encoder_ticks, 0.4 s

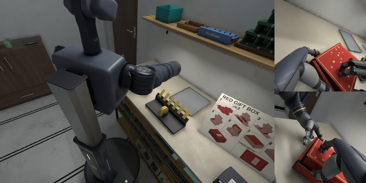R joints 75 18 -110 109 19 -75 107, 490 31 100, 16 10 -98, 98 10 17, 59, tips 15 11 125, 24 84 125, 7 86 125, -10 40 64, -21 39 58. L joints 49 21 -53 43 114 -68 -7, 574 70 71, -59 -69 -42, -81 51 28, 96, tips 15 12 123, 24 -107 124, 6 -106 125, -10 -40 66, -22 -40 59. Torso joints 781. Base. Camera -355 -392 807, 68 30 -67, 42 -91 2
2903,2249,800,3288,2266,1189,3261,59,15,11,125,24,84,125,7,86,125,-10,40,64,-21,39,58,2606,2287,1443,2539,3340,1269,1963,96,15,12,123,24,-107,124,6,-106,125,-10,-40,66,-22,-40,59,781,0,0,2048

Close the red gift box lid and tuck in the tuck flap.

2926,2246,820,3244,2420,1246,3196,59,15,9,125,24,83,125,6,83,125,-10,40,65,-21,39,59,2606,2287,1443,2541,3340,1269,1964,96,15,12,123,24,-106,124,6,-107,125,-10,-41,66,-22,-40,60,780,0,0,2048
